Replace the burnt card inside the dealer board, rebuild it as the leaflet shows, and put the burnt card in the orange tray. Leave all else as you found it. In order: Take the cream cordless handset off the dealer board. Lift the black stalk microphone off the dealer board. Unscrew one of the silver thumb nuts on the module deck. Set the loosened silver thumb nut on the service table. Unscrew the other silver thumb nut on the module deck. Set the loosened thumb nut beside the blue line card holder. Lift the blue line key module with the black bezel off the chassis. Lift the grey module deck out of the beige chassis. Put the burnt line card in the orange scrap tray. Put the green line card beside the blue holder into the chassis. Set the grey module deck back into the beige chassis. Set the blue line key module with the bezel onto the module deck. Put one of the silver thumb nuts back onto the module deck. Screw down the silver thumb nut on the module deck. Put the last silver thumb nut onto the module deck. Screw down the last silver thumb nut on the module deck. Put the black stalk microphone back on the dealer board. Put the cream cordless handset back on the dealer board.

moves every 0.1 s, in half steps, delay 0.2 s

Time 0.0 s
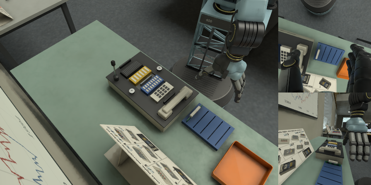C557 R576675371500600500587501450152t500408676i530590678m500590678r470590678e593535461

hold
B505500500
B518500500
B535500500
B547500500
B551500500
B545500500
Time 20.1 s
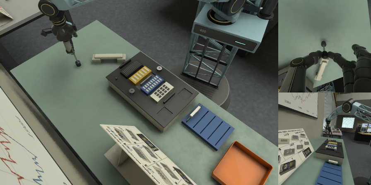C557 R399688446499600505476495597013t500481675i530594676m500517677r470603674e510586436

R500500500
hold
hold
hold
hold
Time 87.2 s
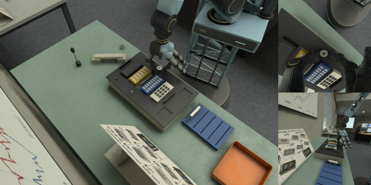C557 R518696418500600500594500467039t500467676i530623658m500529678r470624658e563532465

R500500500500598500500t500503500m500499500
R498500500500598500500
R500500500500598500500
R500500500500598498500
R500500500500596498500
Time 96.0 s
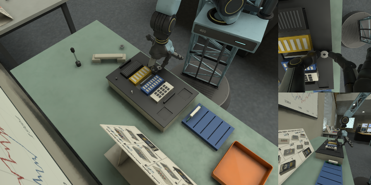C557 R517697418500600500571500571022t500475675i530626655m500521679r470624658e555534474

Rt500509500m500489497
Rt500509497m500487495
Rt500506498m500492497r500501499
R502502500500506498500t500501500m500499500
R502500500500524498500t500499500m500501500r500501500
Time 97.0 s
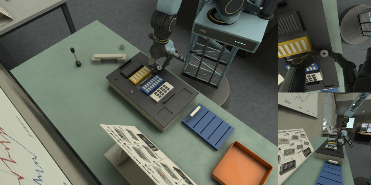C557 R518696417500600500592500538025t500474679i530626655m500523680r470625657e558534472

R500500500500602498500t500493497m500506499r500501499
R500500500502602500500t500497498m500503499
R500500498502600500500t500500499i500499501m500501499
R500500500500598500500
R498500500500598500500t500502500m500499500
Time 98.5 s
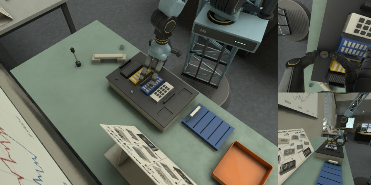C557 R518696418500600500430500429035t500470676i530625656m500528678r470625657e572532454

R500500500500600500500
R500500500502602500500
R500500500502602500500
R500500500500602500500
R500500502500602500500
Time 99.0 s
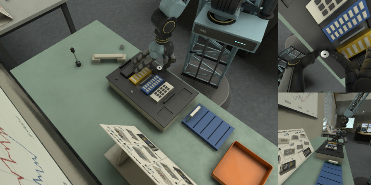C557 R517696417500600500400500510035t500470676i530625657m500528678r470625657e576533448

R500500502500602500500
R500500500500602500500
R500500500500602500500
R500500500500602500500
R500500500502602500500
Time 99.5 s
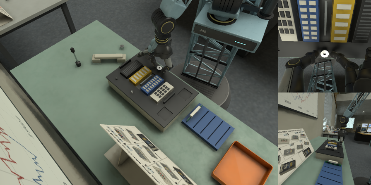C557 R518696418501600500446500584035t500470676i530625657m500528678r470625657e581534442

R502500500502604500500
R502500500500606502500
R500500500500606502500
R500500500500606500500e526514464
R500500498500606500500
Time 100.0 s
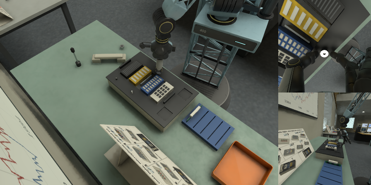C557 R518696418500600500535500594035t500470676i530625657m500528678r470625657e588537433

R500502500500608500500
R500504500500608500500
R500506500500602500500
R500504500502566500500
R500502500500528500500
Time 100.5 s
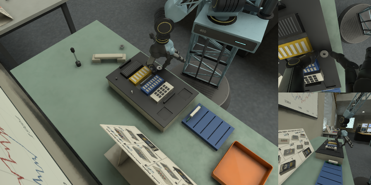C557 R518697417500600499596500526035t500470676i530625657m500528678r470625657e595542421

R500500502500504500500
R500500502
hold
Rt500508500i500501499m500491500r500501499
hold
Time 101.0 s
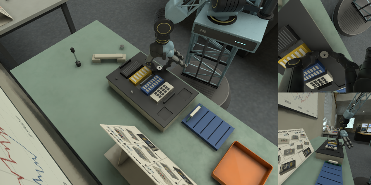C557 R518697417500600500599500514035t500470676i530625657m500528678r470625657e597544419

hold
Rt500505499m500496499
R500500500t500507499m500494499
Rt500509498m500491497
Rt500511497m500488496
Rt500512496m500486495
Rt500513495m500484494
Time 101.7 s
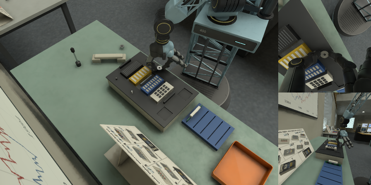C557 R518697418500600500599500515022t500476677i530626656m500521679r470626656e596544419

Rt500514495m500482493
hold
hold
R502500500500458500500
R502500500500416500500
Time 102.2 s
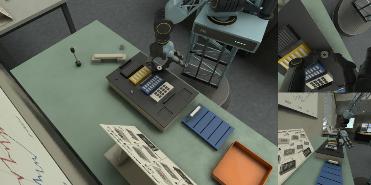C557 R518697417500600500599500515021t500477676i530626656m500521679r470626656e596544419

R502500502500392498500t500501500m500497500
R502500500500390498500t500502499m500495499
R500500500500390500500m500493499
R500500500500392500500t500505498m500491498
R500500500500392500500t500507497m500489496
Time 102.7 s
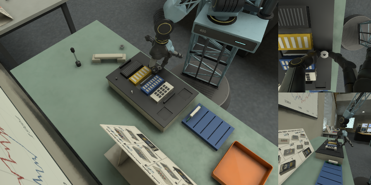C557 R518697418501600500563499578023t500475677i530626656m500521679r470626656e589538430

R500500500500392500500t500509497m500487495
R500500500500392500500
R500500500500394500500
R500500498500396500500
R500498500498398500500t500503500m500496499
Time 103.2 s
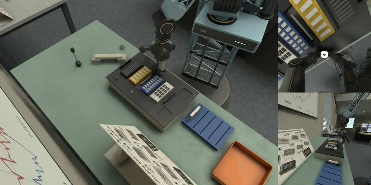C557 R517697418500600501473499596021t500476676i530626656m500521679r470626656e582535439

R500500500498398498500t500504500m500495498
R500500500500398498500t500505500m500492497
R500500498500398500500t500506499m500489496
R502500498500398500500t500508498m500487496
R500500500500398500500t500508497m500484495
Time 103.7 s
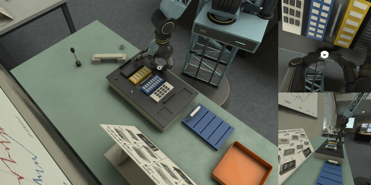C557 R517697418500600501407500537022t500476677i530626656m500522679r470626656e577533447

R500500498500396500500
R500500498498398500500t500501499m500496499
R500500498498400498500t500501498m500494498
R502500498500402498500t500503498m500492498
R502500500500402500500t500505497m500489496
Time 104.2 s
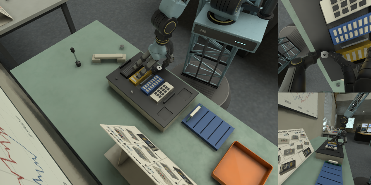C557 R517697417499600500413499450022t500476677i530626656m500521679r470626656e572533453

R502500500500402500500t500507497m500487496
R502498500500402500500t500509497m500486495
R502498500500402500500
R502498500500400500500
R500500500500400500500t500503500m500498499
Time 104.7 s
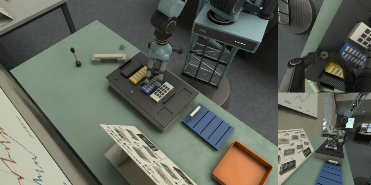C557 R517697417499600500483500402021t500475676i530626656m500520678r470626656e568532458

R500498500500402498500t500505501m500496499
R500498500500402500500t500507501m500495499
R500500500500402500500t500510500m500493498
R502500498498402500500t500511498m500491497
R500502498498400500500t500512496m500489496
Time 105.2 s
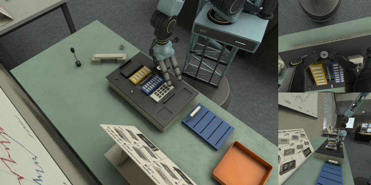C557 R518697418500600500565500424022t500475678i530626656m500521679r470626656e564532464

R502502498500398500500
R503500496500398500500
R503500496500398500500t500501497m500496499
R502500498500398500500t500502495m500494498
R502500498500398500500t500503493m500492497
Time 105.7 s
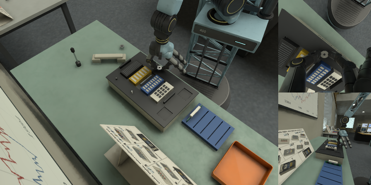C557 R517696418500600500600500502021t500477678i530626656m500521679r470626656e559533470

R500500498498398500500t500506493m500490496
R500500500498418500500t500508495m500488495
R500500500500458500500t500510499m500487495
hold
R500500500500500500500t500502505m500497500
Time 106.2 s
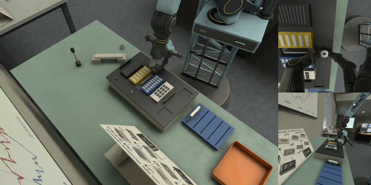C557 R518697418500600500567500574021t500476672i530626656m500521678r470626656e554535476

Rt500503506m500495500
Rt500504506m500492499
Rt500504502m500493498
R500500500500504500500t500502498m500498499
R500500500500514500500t500500496m500501500
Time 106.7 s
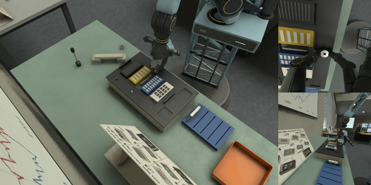C557 R518696418500600500566500575023t500475680i530626656m500521680r470626656e554535476

R500500500500548498500m500502500
R502498500500584498500t500499497
R500498500500602500500t500499498m500502499
R500498500500604500500t500496499m500504500
R500498500502602500500t500493499m500507499
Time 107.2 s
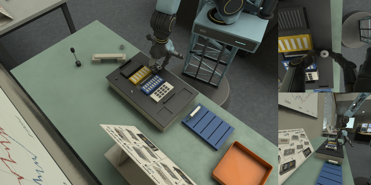C557 R518696418501600500590500543026t500474677i530626656m500523679r470626656e557534472

R500500500502602498500i500499501m500505499r500499501
R500500498500602500500t500497500m500502499
R500500500500602500500t500501500
R500500502500602500500
R500500500500602500500
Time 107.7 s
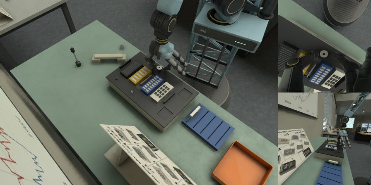C557 R518696417500600499589500455038t500468676i530625656m500529678r470625656e563533466

R500500500500602500500
R500500500500600500500
R500500500502598498500
R500500500502598498500
R500500500500598500500
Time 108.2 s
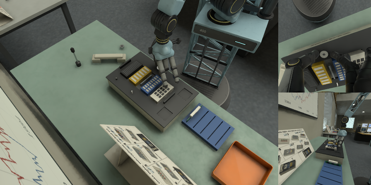C557 R518696417500600499520499402036t500470676i530625656m500529678r470625657e567532461

R500500500500596502500
R500500502500596500500
R500500500500596500500
R500500500500598500500
R500500500500600500500
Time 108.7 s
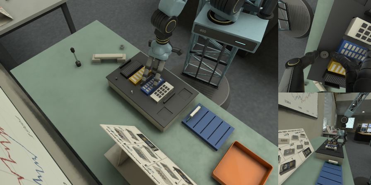C557 R518696417500600500439500421036t500470676i530625656m500529678r470625657e571532455

R500500500500602500500
R500500500500602500500
R500498500500602500500
R500500500502600500500
R500500500502600500500
